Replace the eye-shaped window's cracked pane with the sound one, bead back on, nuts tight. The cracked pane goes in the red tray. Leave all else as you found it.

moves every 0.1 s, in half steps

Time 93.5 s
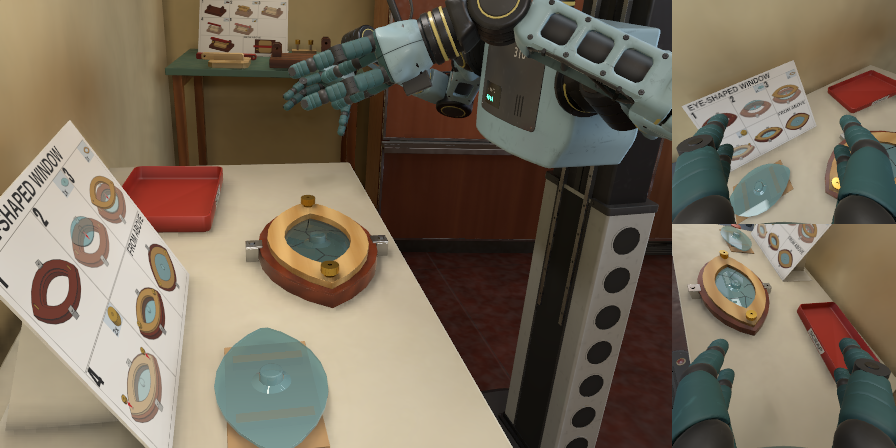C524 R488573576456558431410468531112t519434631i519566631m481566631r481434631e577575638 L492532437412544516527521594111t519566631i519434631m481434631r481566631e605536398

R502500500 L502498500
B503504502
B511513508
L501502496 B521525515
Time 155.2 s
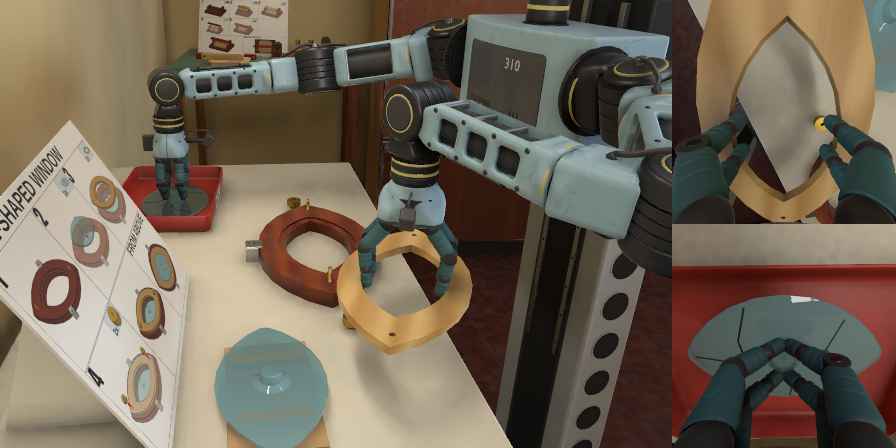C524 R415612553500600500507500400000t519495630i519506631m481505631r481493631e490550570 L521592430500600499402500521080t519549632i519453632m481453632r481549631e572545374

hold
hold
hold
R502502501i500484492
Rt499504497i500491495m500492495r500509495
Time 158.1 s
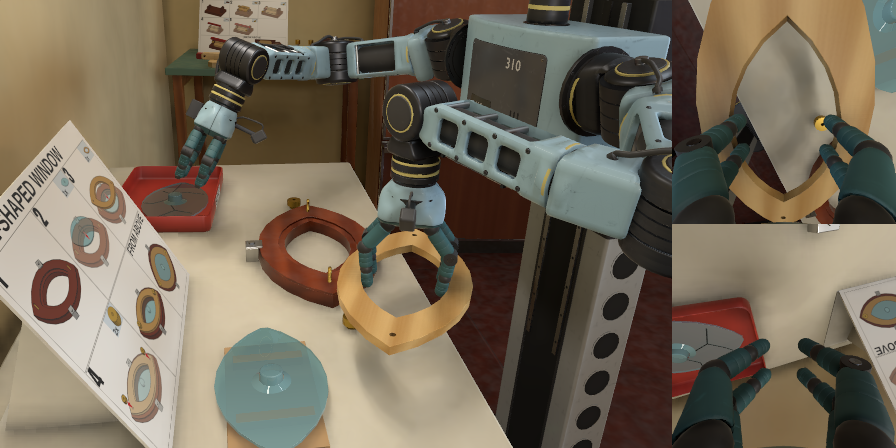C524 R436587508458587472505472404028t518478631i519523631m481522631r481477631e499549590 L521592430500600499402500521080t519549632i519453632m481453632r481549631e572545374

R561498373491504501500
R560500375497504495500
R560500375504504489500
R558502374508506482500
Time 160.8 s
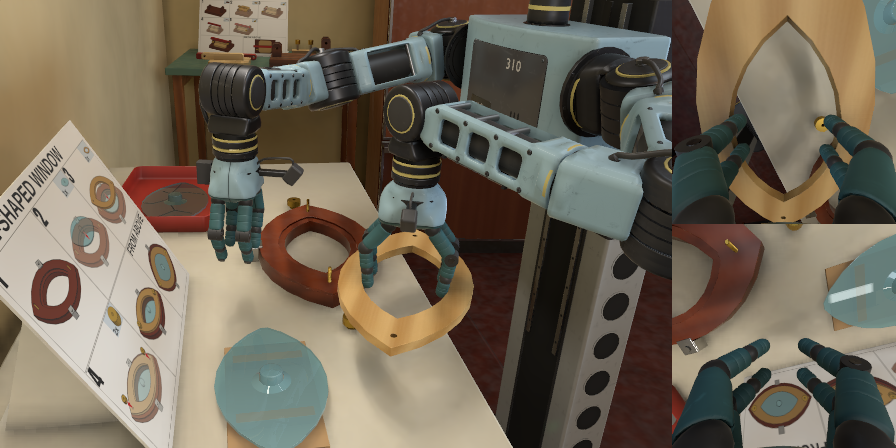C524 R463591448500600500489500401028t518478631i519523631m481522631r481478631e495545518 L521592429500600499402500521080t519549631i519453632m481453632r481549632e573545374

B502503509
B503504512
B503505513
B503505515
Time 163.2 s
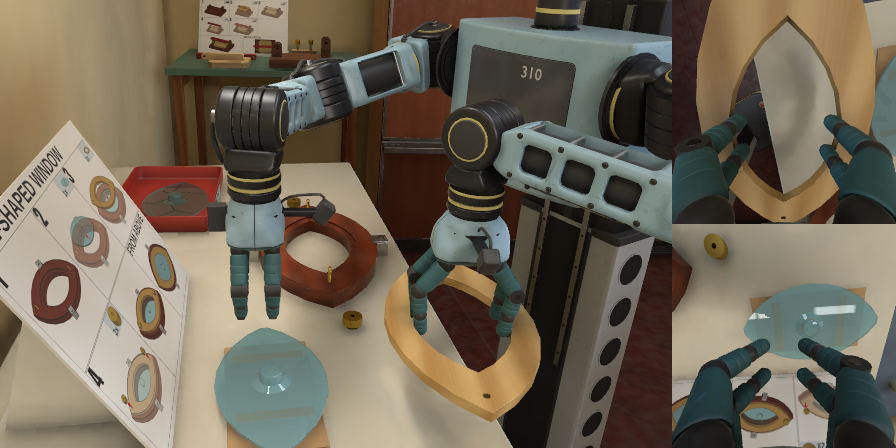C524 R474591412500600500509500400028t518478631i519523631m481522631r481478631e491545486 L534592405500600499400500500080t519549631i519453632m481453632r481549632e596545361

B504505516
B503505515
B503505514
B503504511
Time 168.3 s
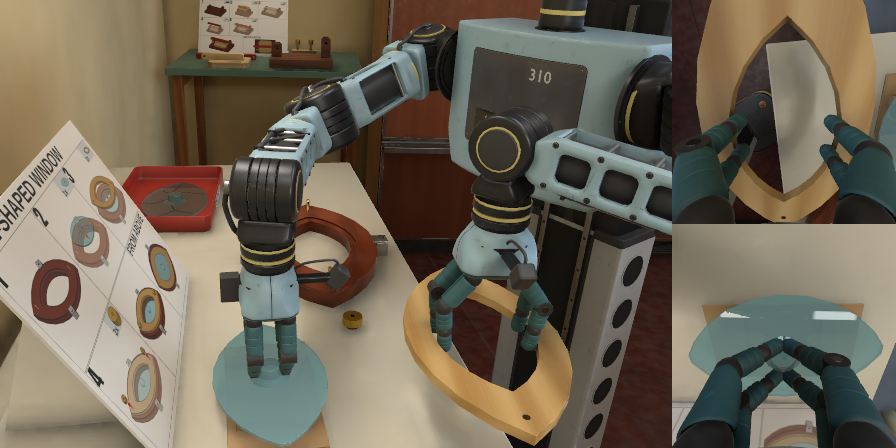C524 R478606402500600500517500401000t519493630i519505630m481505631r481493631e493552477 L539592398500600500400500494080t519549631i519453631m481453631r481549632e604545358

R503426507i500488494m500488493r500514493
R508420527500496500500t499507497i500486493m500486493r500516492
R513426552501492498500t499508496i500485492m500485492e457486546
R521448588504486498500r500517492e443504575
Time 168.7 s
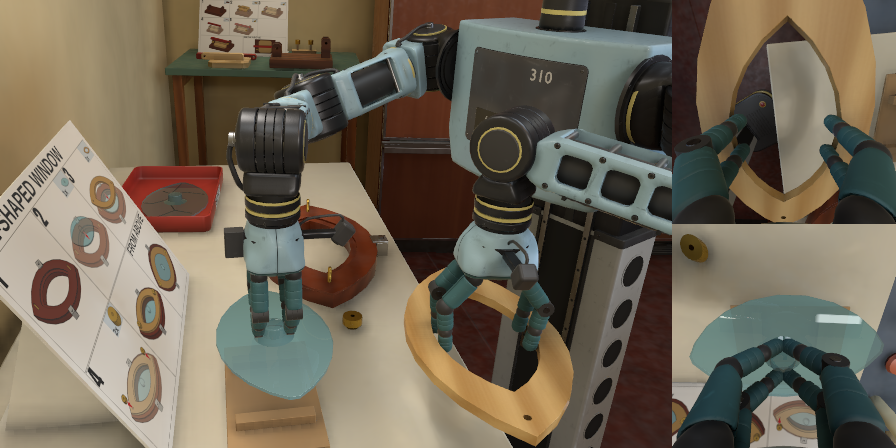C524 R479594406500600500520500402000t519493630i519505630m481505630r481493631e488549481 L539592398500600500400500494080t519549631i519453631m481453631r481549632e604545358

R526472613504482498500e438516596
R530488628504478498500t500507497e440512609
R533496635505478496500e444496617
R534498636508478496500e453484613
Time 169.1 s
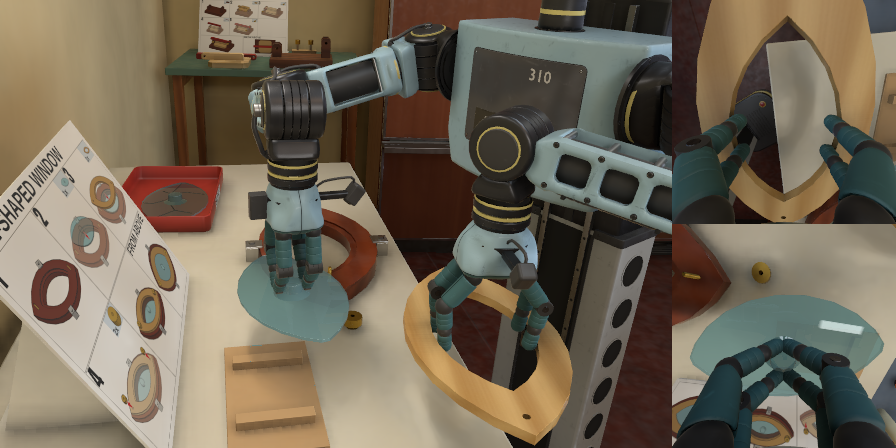C524 R484591427500600501531501405000t519493629i519505630m481505630r481493631e478550499 L539592398500600500400500494080t519549631i519453631m481453631r481549632e604545358

R536498634508478496500e466490609
R533498630506478494500e476492609
R532498622506478494500e482480603
R526500601505482496500e490480584
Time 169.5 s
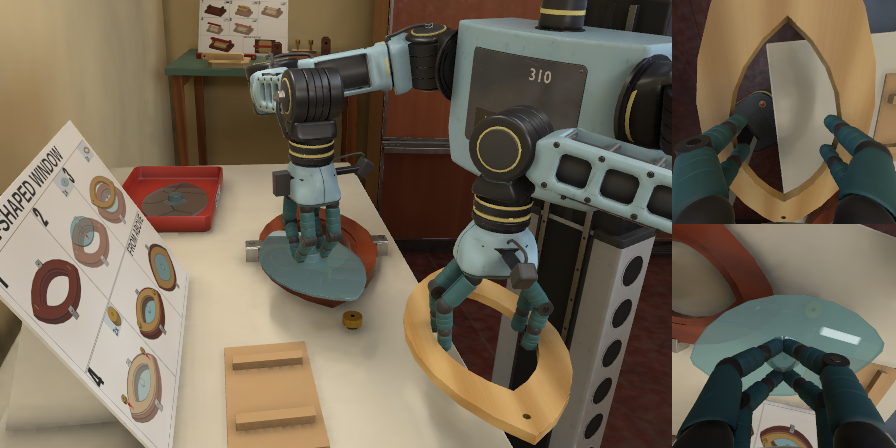C524 R489591448501600503543502410000t519493629i519505630m481505630r481493631e472548518 L539592398500600500400500494080t519549631i519453631m481453631r481549632e604545358

R519500575505488496500
R513498545
R507498522504496498500
hold
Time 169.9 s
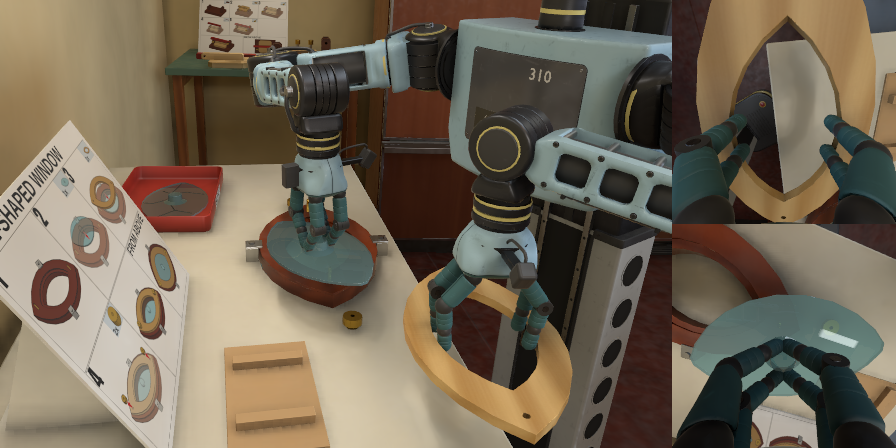C524 R491591456502600505547503412000t519493629i519505630m481505630r481493631e472546527 L539592398500600500400500494080t519550631i519453631m481453631r481549632e604545358

hold
Lt502534487
hold
R501498503
hold
B500500499
B500500496
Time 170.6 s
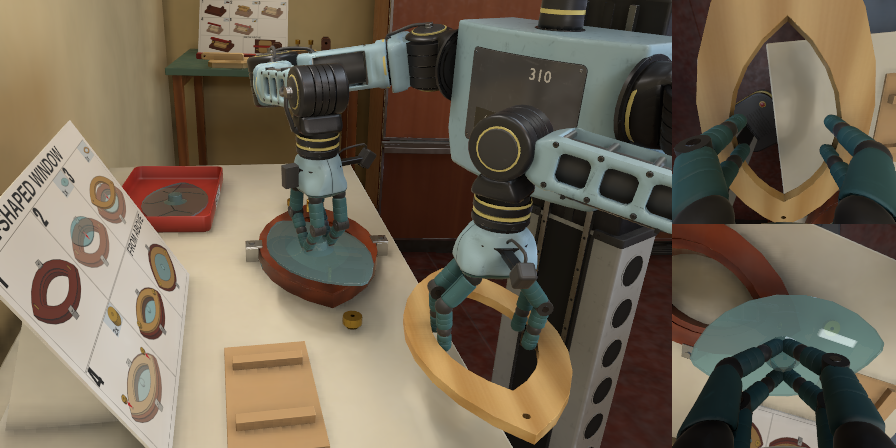C524 R491591456502600505548504412000t519493629i519505630m481505630r481493631e472546527 L539592398500600500400500495080t519550631i519453631m481453631r481549632e604545358

B499500494
B499499492
B499499489
B499499487
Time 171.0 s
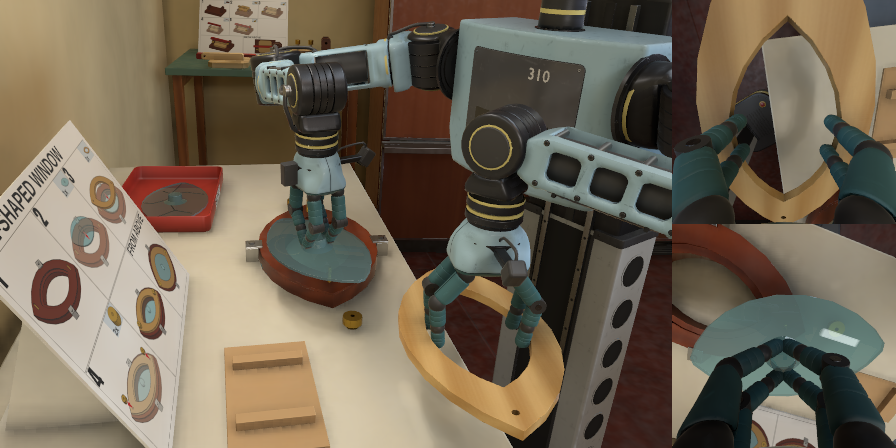C524 R491591459502600505545504411000t519493629i519505630m481505630r481493631e473546530 L537592400500600500400500497080t519550631i519453631m481453631r481549632e601545358

B498499485
B498499484
B498499484
B498498483
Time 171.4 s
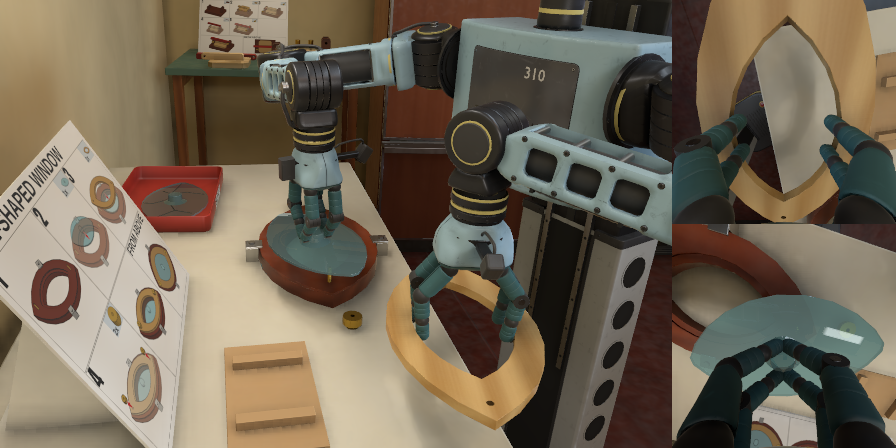C524 R490591464502600505541504409000t519493629i519505630m481505630r481493631e476546536 L534592403500600500400500502080t519550631i519453631m481453631r481549632e595545359

B498498483
B498499483
B498499484
B498499485
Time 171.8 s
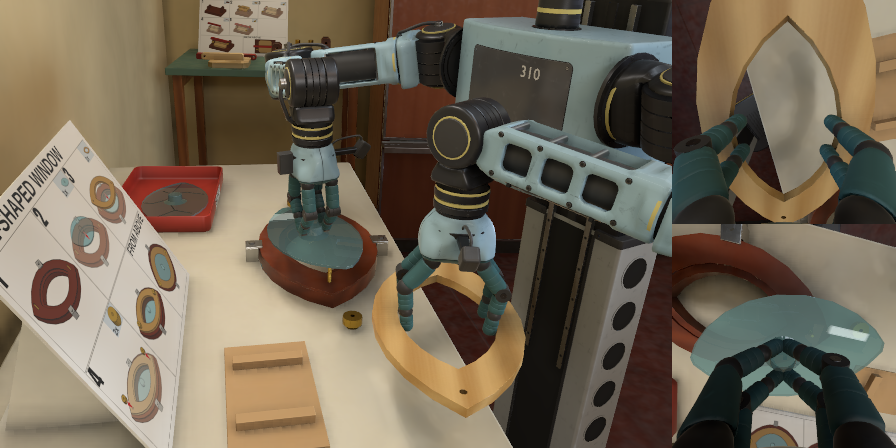C524 R489591470503600505537504407000t519493629i519505630m481505630r481493631e479547542 L530592407500600500400500507080t519550631i519453631m481453631r481549632e589545359

Li500454480 B499499487
B499499488
B499499490
B499499492
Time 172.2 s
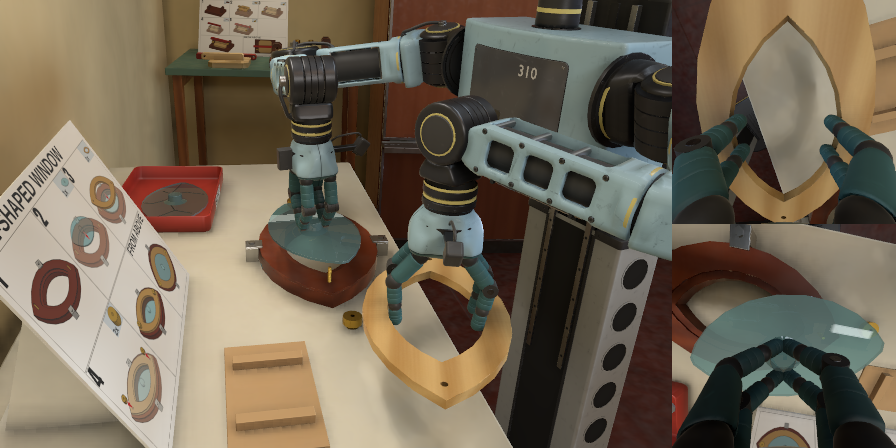C524 R489591474503600505533504406000t519493629i519505630m481505630r481493631e481547547 L527592409500600500401500510080t519550631i519453631m481453631r481549632e585545360

B499500495
hold
B500500499
B500500497
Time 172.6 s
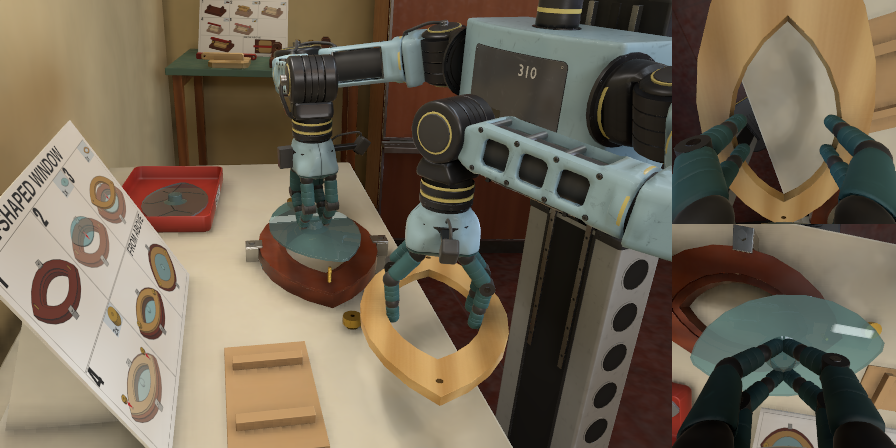C524 R489591475503600505532504405000t519493629i519505630m481505630r481493631e482547548 L527592410500600500401500511080t519550631i519453631m481453631r481549632e584545360

B500499494
B499499492
B499499490
B499499488
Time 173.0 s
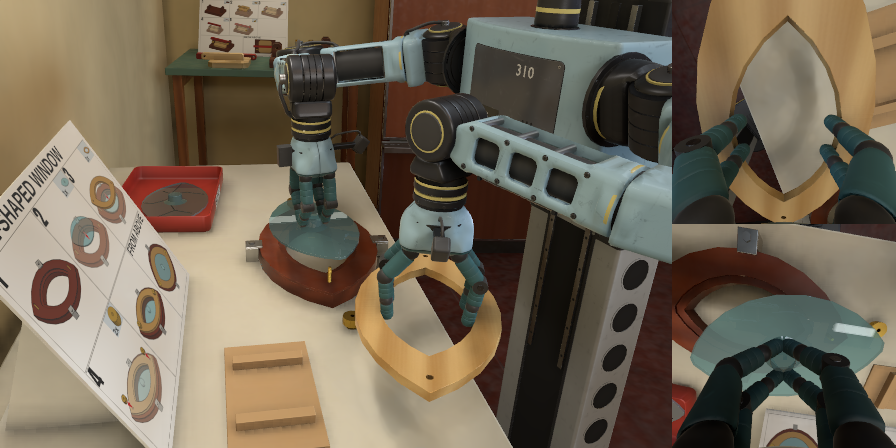C524 R489591478503600505530504405000t519493629i519505630m481505630r481493631e483547551 L525592412500600500401500513080t519550631i519453631m481453631r481549632e581545361

B498499486
B498499484
B498499483
B498499483
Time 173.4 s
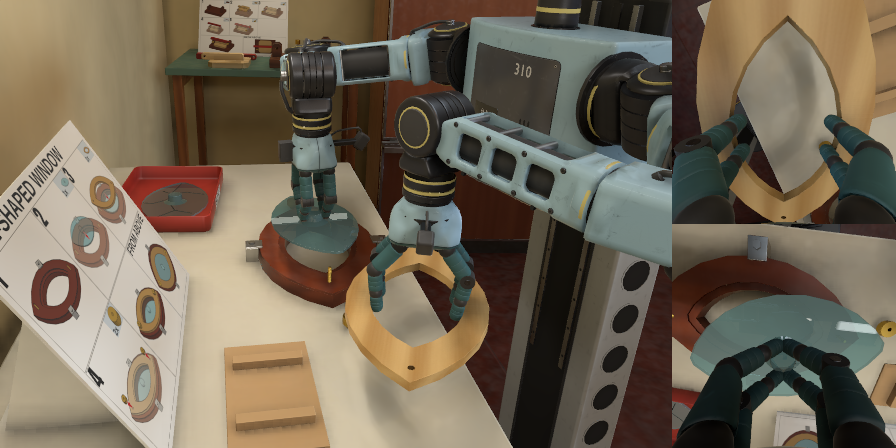C524 R489591482503600505526504404000t519493629i519505630m481505630r481493631e487546556 L523592415500600500402500517080t519550631i519453631m481453631r481549632e576545362

B498499483
B498499483
B498498484
B498498485
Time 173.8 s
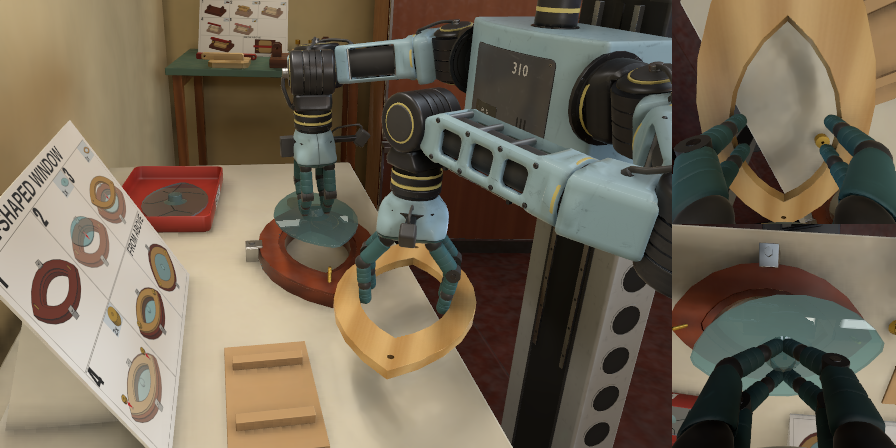C524 R490591489503600505521504402000t519493629i519505630m481505630r481493631e491547562 L519592420500600500403500523080t519550631i519453631m481453631r481549632e570545364

B499499487
B499500488
B499499490
B499499493
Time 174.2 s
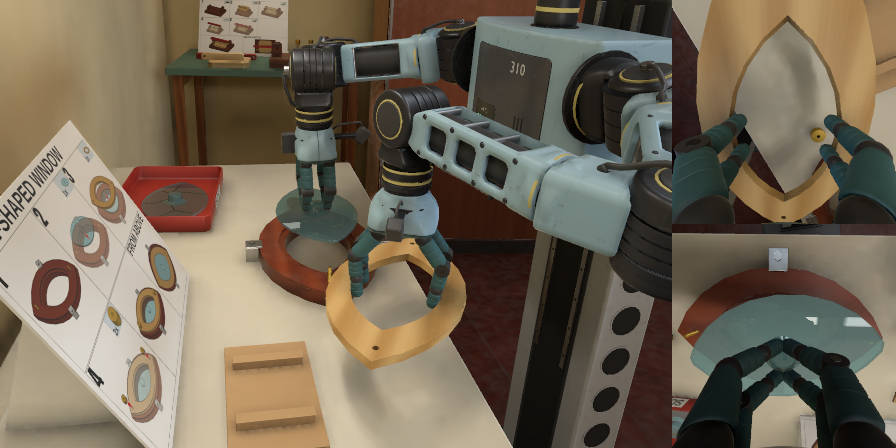C524 R490591493504600504517504402000t519493629i519505630m481505630r481493631e494547566 L517592423500600500404500526080t519550631i519453631m481453631r481549632e566545365

B500500496
hold
B500500497
B499499493
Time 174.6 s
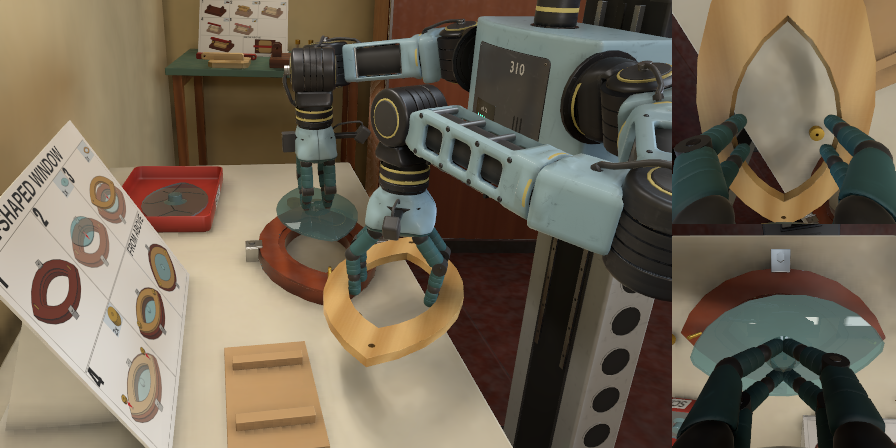C524 R490591494504600504517504401000t519493629i519505630m481505630r481493631e495547567 L517592424500600500404500527080t519550631i519453631m481453631r481549632e565545365

B498499489
B498499489
B499499492
hold
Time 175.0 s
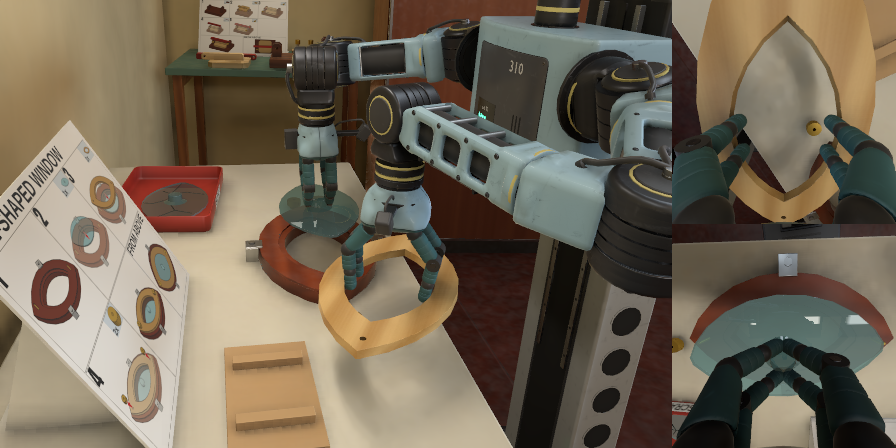C524 R491591498504600504514504401000t519493629i519505630m481505630r481493631e497546570 L515592427500600500405500530080t519550631i519453631m481453631r481549632e562545367

hold
hold
hold
hold
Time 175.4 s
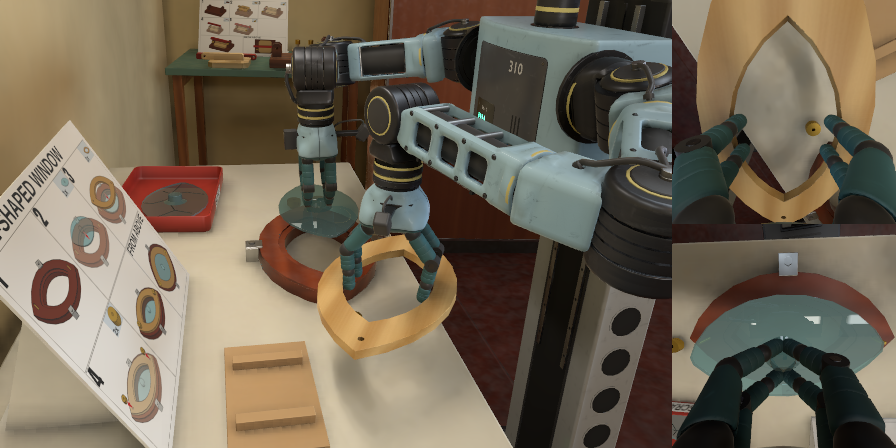C524 R491591497504600504514504401000t519493629i519505630m481505630r481493631e497547571 L515592427500600500405500530080t519550631i519453631m481453631r481549632e562545367

hold
hold
R502514498
R503532497
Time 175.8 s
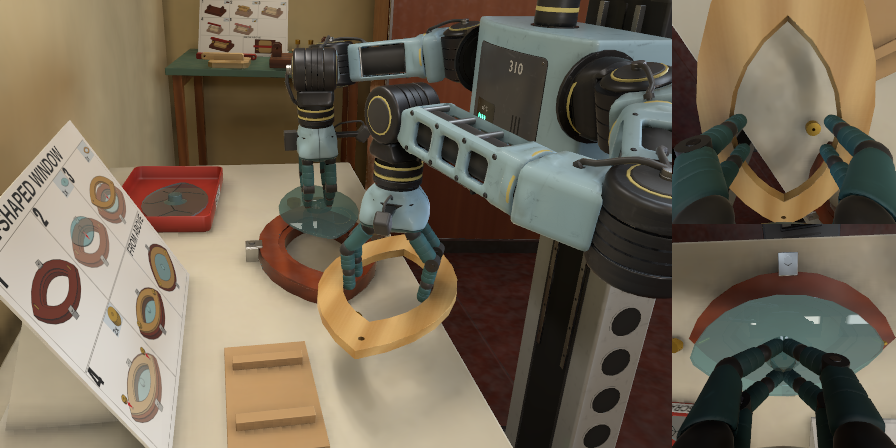C524 R491592497504600504514504401000t519493629i519505630m481505630r481493631e497547571 L515592427500600500405500530080t519550631i519453631m481453631r481549632e562545367

R503546497
R502548499
R502546500
R502540500
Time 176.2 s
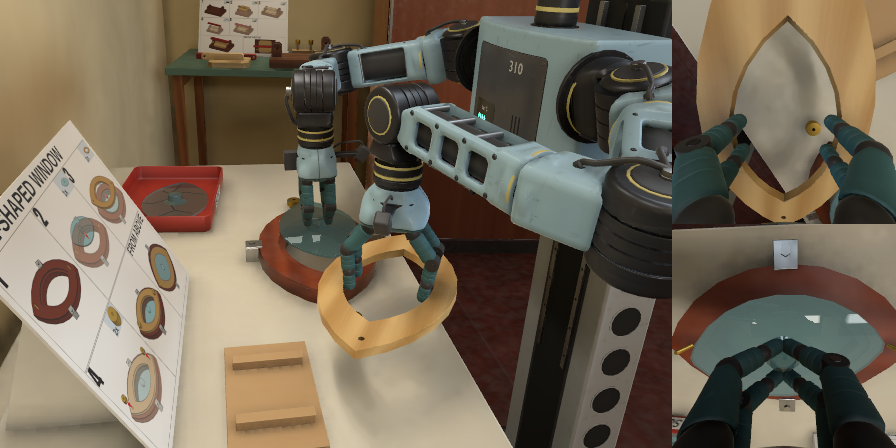C524 R491600497504600504514504401000t519493629i519505630m481505630r481493631e498550570 L515592427500600500405500530080t519550631i519453631m481453631r481549632e562545367

R504526501
R502512500
hold
Lt501534487
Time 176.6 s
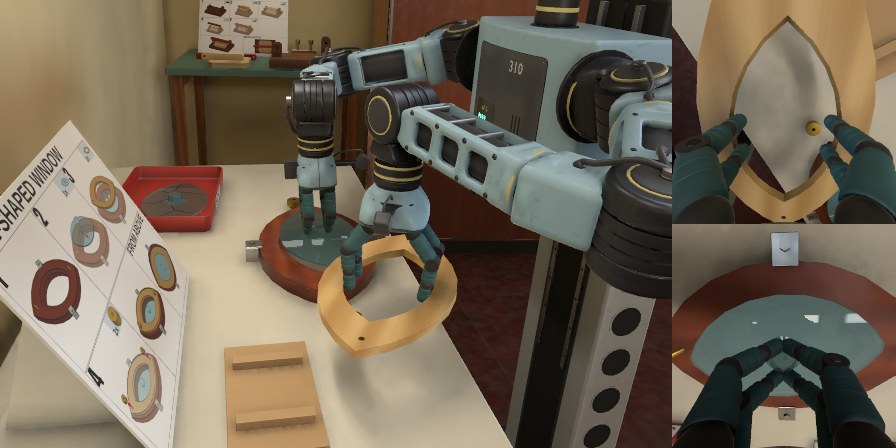C524 R491604497504600504514504401000t519493629i519505630m481505630r481493631e498552570 L515592427500600500405500530080t519550631i519453631m481453631r481549632e562545367

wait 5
R502496500
hold
hold
R504500501500504500500
R503502503500510500500
R503504503500512500500
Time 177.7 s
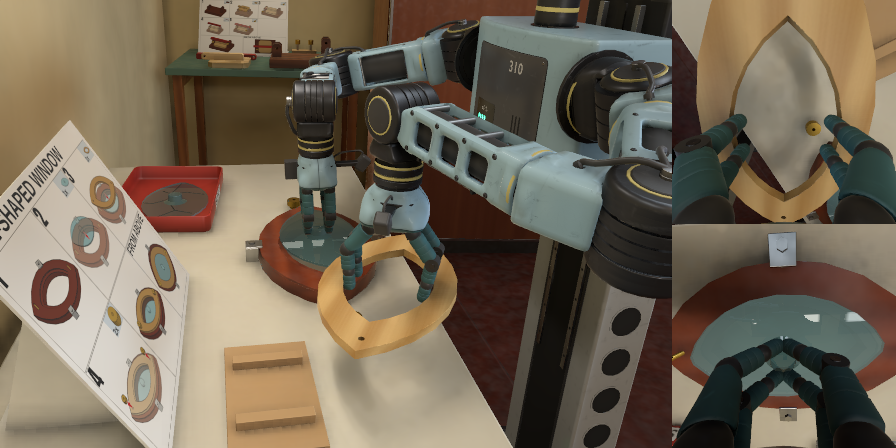C524 R491604497504600504510504401000t519493629i519505630m481505630r481493631e499552570 L515592427500600500405500530080t519550631i519453631m481453631r481549632e562545367

R503506503500510500500
R503508503500506500500
R502508500
R501506496
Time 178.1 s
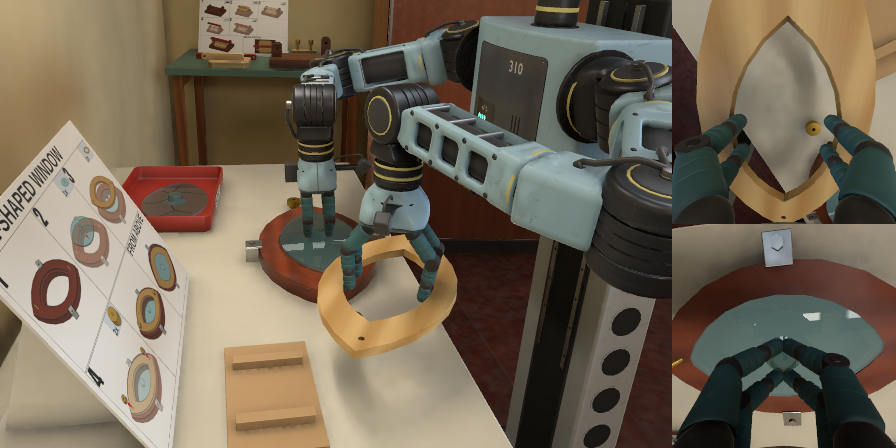C524 R491606497504600504507504400000t519493629i519505630m481505630r481493631e499553571 L515592427500600500405500530080t519550631i519453631m481453631r481549632e562545367

R502502492
R500500492
R500498492
R499498496
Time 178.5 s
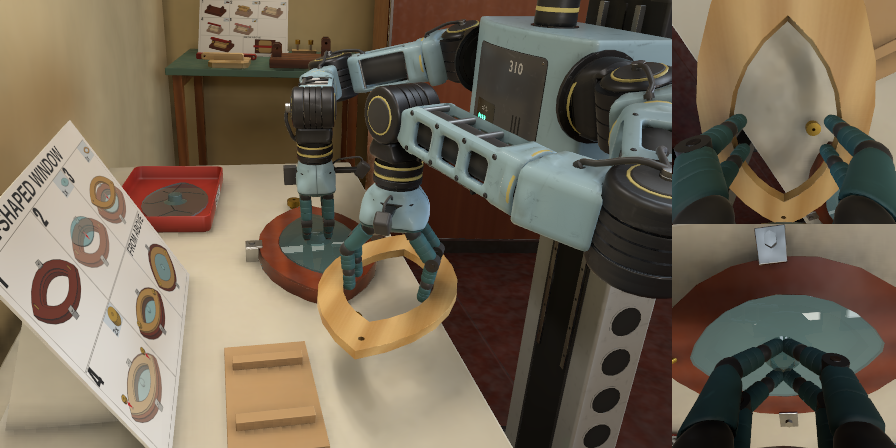C524 R491606496504600504507504400000t519493629i519505630m481505630r481493631e498553569 L515592427500600500405500530080t519550631i519453631m481453631r481549632e562545367

R498498498500500502500 Lt502534487
R500500500497500503500
R502504500495500505500
R503506503492500506500
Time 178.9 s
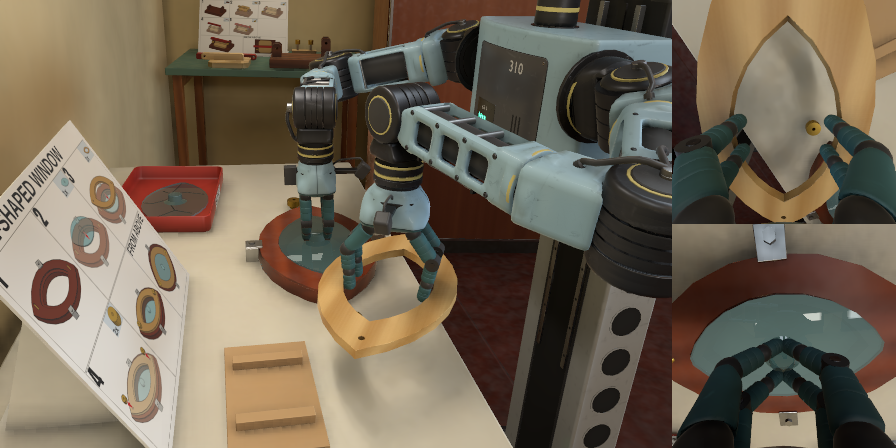C524 R491607496502600503507502400000t519493630i519504630m481505630r481493631e499553570 L515592427500600500405500530080t519550631i519453631m481453631r481549632e562545367

R503506503492500506500
R505504503
R505504505
hold
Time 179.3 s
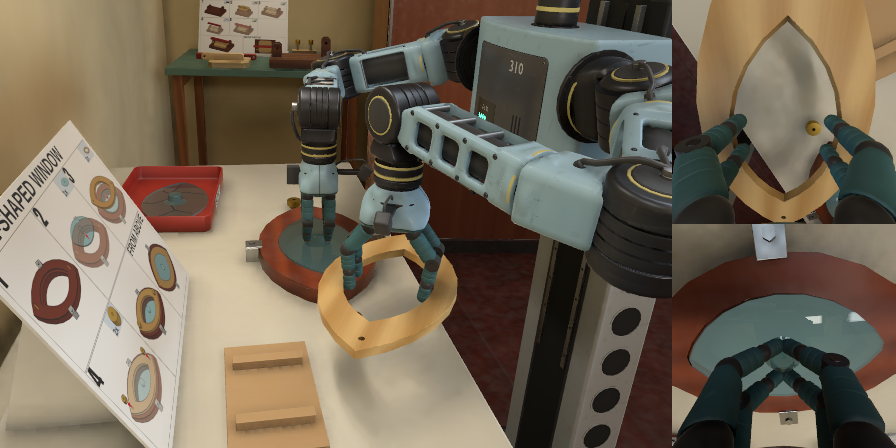C524 R491607496500600500507500400000t519493630i519504630m481505630r481493631e500554572 L515592427500600500405500530080t519550631i519453631m481453631r481549632e562545367

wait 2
R503496503
R503490503
R503484505502500499500
R501480504505500497500
